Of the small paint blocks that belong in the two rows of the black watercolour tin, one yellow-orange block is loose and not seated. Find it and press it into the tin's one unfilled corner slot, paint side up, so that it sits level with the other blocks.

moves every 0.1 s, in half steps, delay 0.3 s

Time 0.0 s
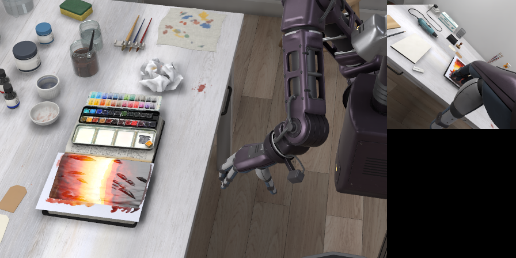C547 R519755451500600500402500520081t513490603i518589604m503590605r489590602l476588586e547677505

hold
Rm500499500
Ri498500500m500484499r500491501l500498501
Ri496500500m500463488r500464495l502480506
Ri496500500m501453468r502447473l505455497
Ri497500500m502466463r502458456l506449473
Rr502481463l503469461
Rl501491472
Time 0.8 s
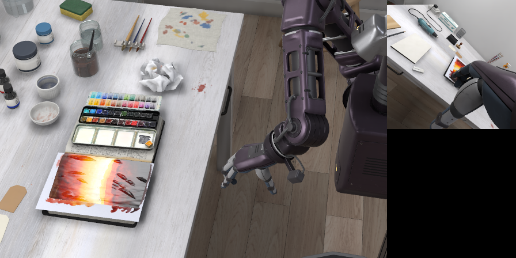C547 R519755451500600500402500520064t513490603i514589604m504544583r490542586l480552589e547677505

Rm500499495l500500487
Rt500501500i500499500m500500496r500501496l501500495
R494500510498494495500t500508501i500491500r500501497e482508529
R482500527492484488500t500512496i500486493e462520571
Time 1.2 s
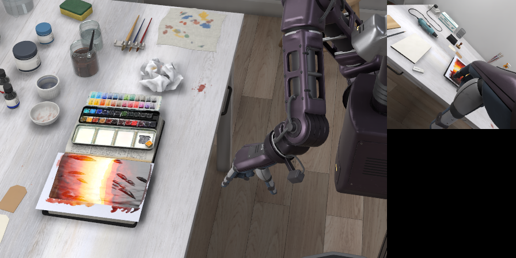C547 R519755451500600500402500520060t513489603i513589604m505536565r491533558l482532553e547677505

R473504545488476482500t500514490i500485487e455530600
R472508553487472479500t500512487i500489488e455542609
R475514557489472478500t500511490i500490494e459552611
R474518558489474478500t501511495i501490498
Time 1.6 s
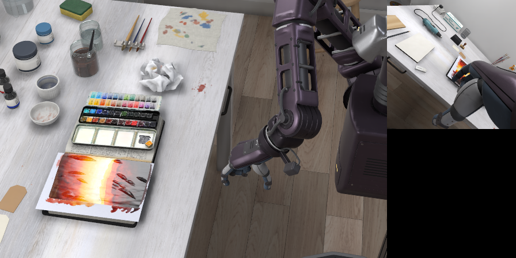C547 R516755456507600496401508511039t513503600i513573598m505537563r492534556l482532550e541681517

R472522562491476479500t501510498i501495500
R473524567493478480500t500504500i500496500
R471530570494482482500t500501500
R471534577495488485500i500499500
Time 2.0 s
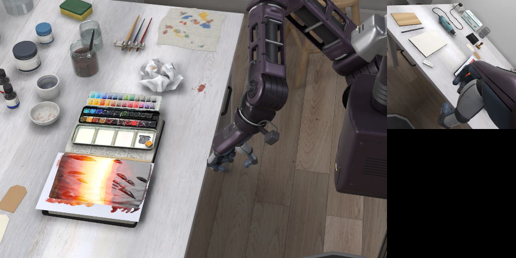C547 R511758468523597491403523491020t514516591i514561591m505537563r492534556l482532550e535692539

R469538582500498489500t500501500
R467542586504512495500t500502499i501496499m500500499r500500499l500500499e516534556
R466546588509522499500t500501500i500500499m501500500r501500500e520524547
R463550591510528502500i500501500m501500500r501500500e519522542
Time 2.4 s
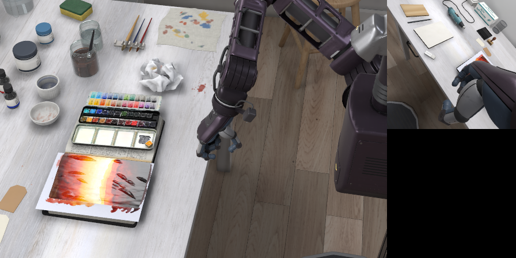C547 R505765483535593490407532482018t514518591i514560592m505537563r492534556l482532550e535703555

R460554592509530504500m500500501r500500501e517526537
R458556591509532504500m499500500r499500500l500500501
R457558588509534504500
R454558585511534505500
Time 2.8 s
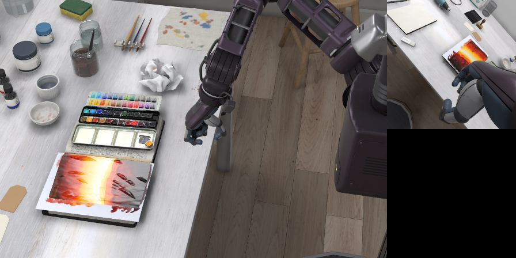C547 R497777504532594489406533503017t514519591i514560591m506537563r492534556l482532550e538709564

R452560580511536505500
R451560573510536506500
R449558566510538506500
R450556559508538506500e479528489
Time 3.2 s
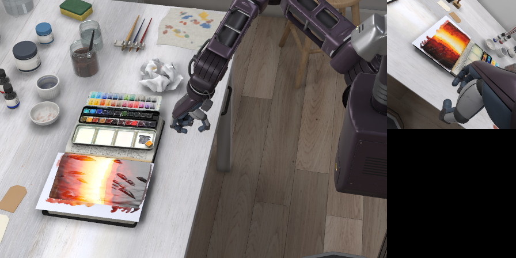C547 R488787520528595488408530525017t514519591i514560591m505537562r491534556l482532550e539716569

R450552549508536506500e477534488
R450550542508536507500e476548490
R453546537508538507500e472550484
R457544532508538507500
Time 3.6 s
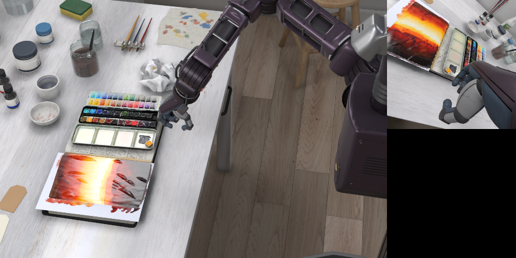C547 R478799532522597487417525549017t514519591i514560591m505537562r491534556l482532550e535722568

R458538524508538507500
R460536518508538507500
R462534515506534507500
R462532513504528506500
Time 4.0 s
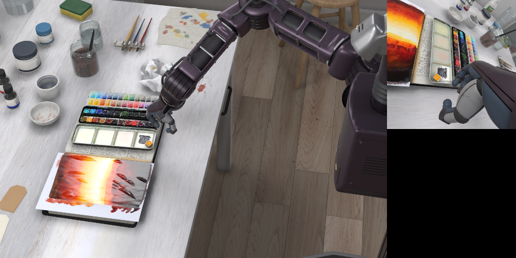C547 R468808540514598487432519570017t514519591i514560591m505537562r491534556l482532550e530731564

R473522508502518505500
R488510504503508503500
hold
hold
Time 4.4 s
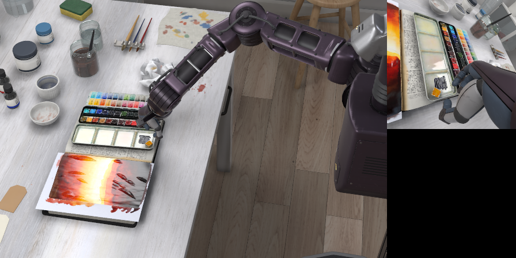C547 R461815543508599488446515583017t514519591i514560591m505537562r491534556l482532550e525738557

R502498496
hold
hold
R502496496
hold
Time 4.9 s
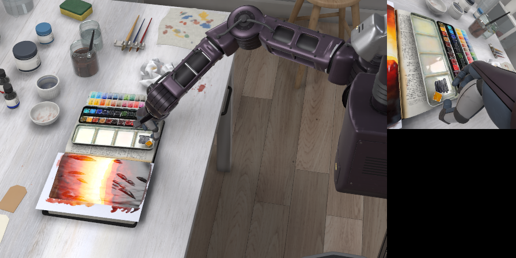C547 R460815543507599489447514584017t514519591i514560591m505537562r491534556l482532550e524738557

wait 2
R502500496
R498502495
R497506492
R497506492
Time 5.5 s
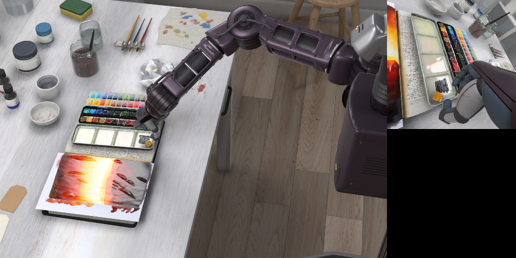C547 R460815542507599489447514584017t514519591i514560591m505537562r491534556l482532550e524738557

R499506493
R499508493
R499510493
R498510495
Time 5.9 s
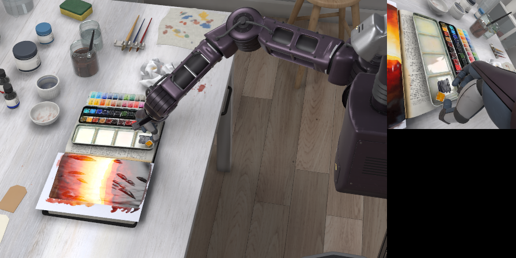C547 R460816541507599489447514584017t514519591i514560591m505537562r491534556l482532550e523739555

R500508496
R499508497
R499508497
R501510498
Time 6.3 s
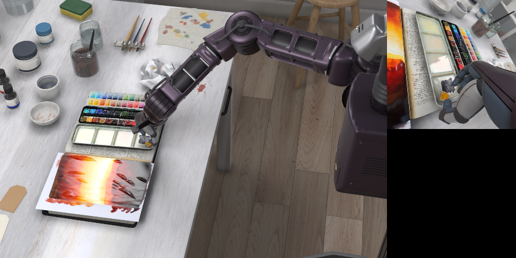C547 R459818541507599489447514583017t514519591i514560591m505537562r491534556l482532550e523741554

R503510499
R502508501
R502504501
R502502501
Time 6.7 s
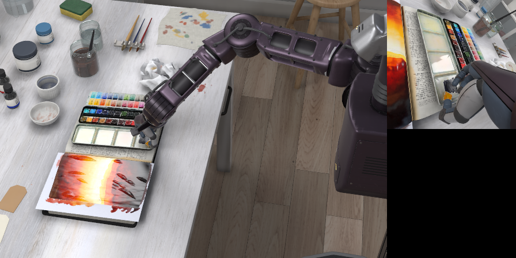C547 R459820541507599489447514584017t514519591i514560591m505537562r491534556l482532550e522742554

R502502501
R502502501
R502504501
R501498498
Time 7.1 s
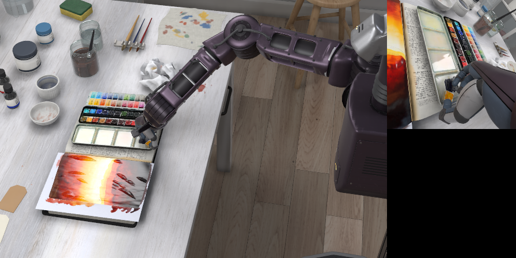C547 R459821541507599489447514584017t514519591i514560591m505537562r491534556l482532550e523743554

Rt500501500
hold
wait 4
R501500498
R500502500
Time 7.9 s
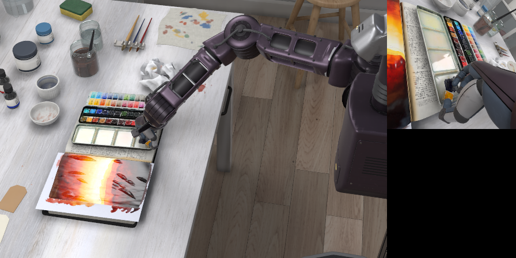C547 R459821541507599489447514584016t514519590i514560591m505537562r491534556l482532550e523743554

R499502502
R497500501
R497500501t500499500
R497500503
R498500506
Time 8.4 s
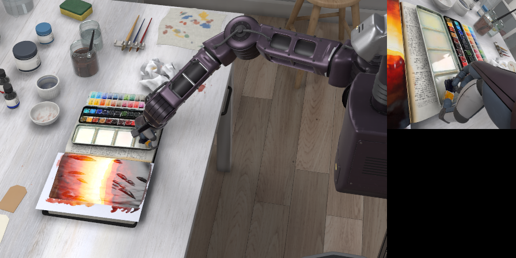C547 R458822542507599489447514584016t514519590i514560591m505537562r491534556l482532550e523743554

R497500507
R495500507
R496500505
R497500503
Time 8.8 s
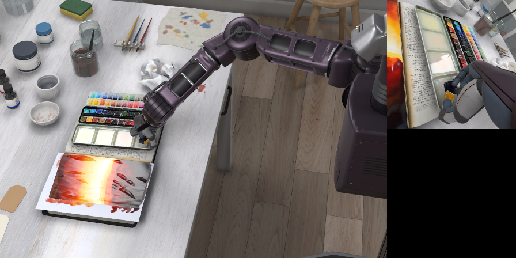C547 R458822543507599489447514583017t514519590i514560591m505537562r491534556l482532550e523744554

R499500502
R500502500
R501504498
R501506498
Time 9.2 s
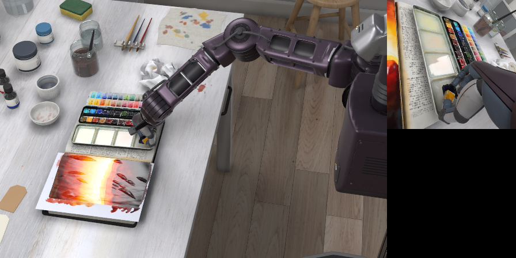C547 R457822544507599489447514584017t514519590i514560591m505537562r491534556l482532550e522745554

R501498498
hold
Ri499501501
Ri499501501
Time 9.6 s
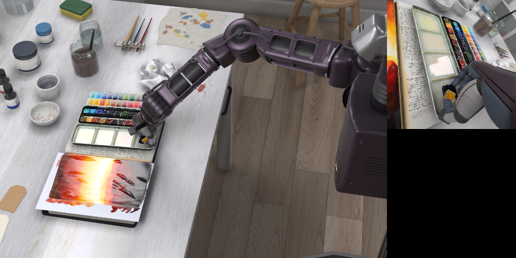C547 R457822544507599489447513584017t514519590i514559591m505537562r491534556l482532550e522745553

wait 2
R501498498503490503500t500501500i500499500
R501498498508482506500t500506498i501494498m500500499r500500499l500501499
Rt501514495i502487494m500500497r500500497l501500498
R503498499504494502500t502520492i504482491l501500498
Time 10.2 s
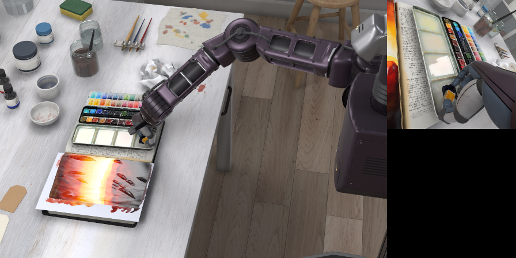C547 R457822544507599489445513583017t514519590i514559591m505537562r491534556l482532550e523745554

Rt500497502i499503502m500500501r500500501l500500501
Ri497506504
R501500498t500493502i493508504
Rt500501501i497497501
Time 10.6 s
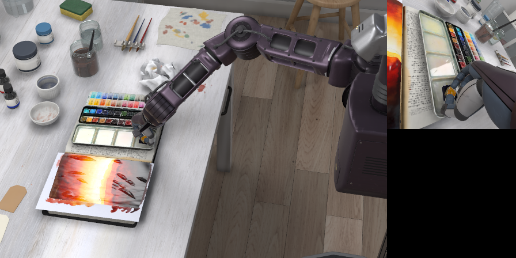C547 R457822544506600493439509579004t514527589i520551589m505536560r491534554l482533549e523744555

Ri500494499
Rt500504500i501494499
Rt501504500i501494500m500500501
hold
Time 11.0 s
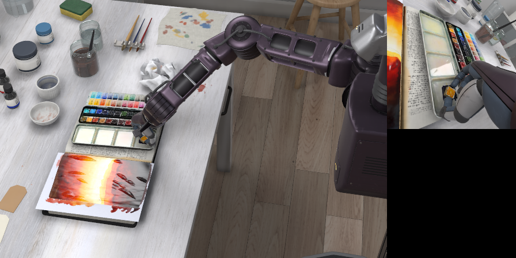C547 R456822544506600493439509579010t514523591i514555592m505536562r491534555l482533550e523744555

Rt500498499i500499499
Rt500501498i501497497m500500499r500500499l501500499
Rt500504497i501495496m500500497r500500497l501500498
Rt501506497i501495497
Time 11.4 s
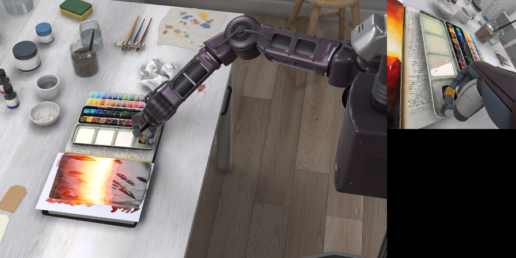C547 R456822544506600493439509579005t515526591i515551593m505536562r491534555l482533550e523744555

Rt501507498i501494498m500500497l501500498
Rt500506498m500500497r500500498l501500498
Rr500500498
Rt500506498i501493497m500500497r500500498l500500498
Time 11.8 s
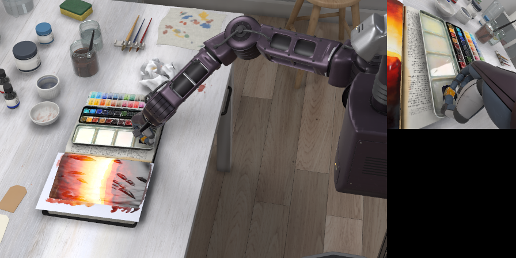C547 R456822544506600493439509579005t515526590i516550591m505536560r492534553l482533548e523744555

Rr500500498l500500498
hold
R501498498m500500498r500500498l500500498
R501494498
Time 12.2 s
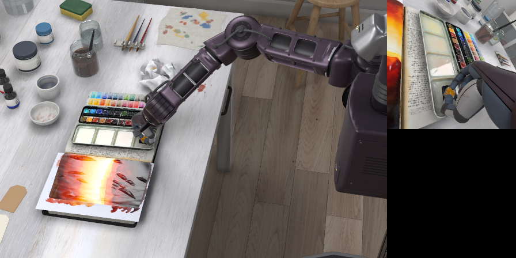C547 R456822544506600493439509579004t515526590i516550592m505536556r492533551l482533546e523744555

R502488501500498500500
R503482503502490501500m500501499r500501499l500501499
R504478506501480503500
R504476512499474502500
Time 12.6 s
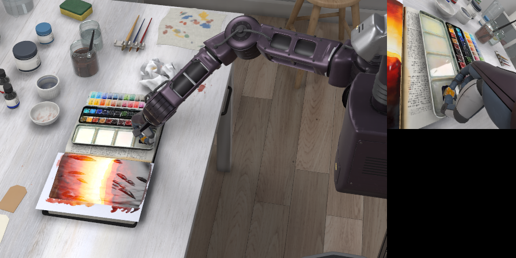C547 R456821545506600493439509579004t515526590i516549592m505536554r492533549l482533544e523743555

R507478520500474500500
R508482527500472500500r500501499l500501500
R511486532502468501500
R513490538502466501500
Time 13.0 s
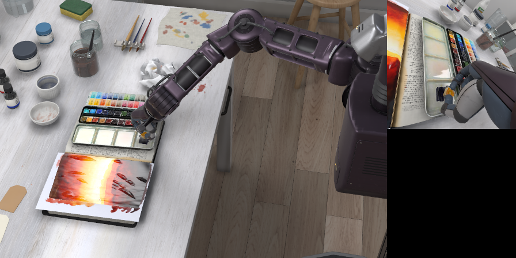C547 R457818547506600494429508570005t515526590i516549592m505537553r492534548l482534543e527740561

R515494538500466500500
R514500540499464502500
R513504538499466502500
R510506534500468500500
